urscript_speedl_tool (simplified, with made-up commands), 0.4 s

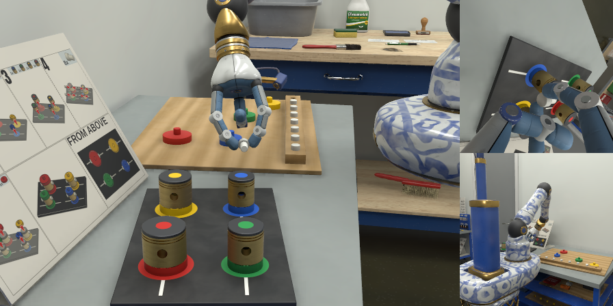R 23 296 882, 11 82 -56, -8 -55 -83, 26, tips 0 29 102, 15 8 147, -15 9 147. Base. Camera 399, 0 34 94, 100 0 0

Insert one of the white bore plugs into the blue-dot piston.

speedl(in_tool([-0.010, 0.002, 0.040, -0.04, -0.04, -0.07]), a=5)
rq_move(236)
set_thumb([0.000, 0.000, 0.000])
set_index([0.000, 0.000, 0.000])
set_middle([0.000, 0.000, 0.000])
set_base([0.000, 0.000, 0.000])
